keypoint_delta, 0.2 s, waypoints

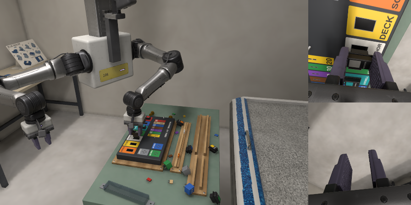R -449 526 739, 0 100 0, -70 0 -72, 31. L -107 630 964, 0 100 0, -97 0 25, 37. Base. Camera 705, -1 44 90, 100 2 0

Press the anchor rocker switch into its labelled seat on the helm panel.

R500500500 L500503501536500490465500508 B500500500
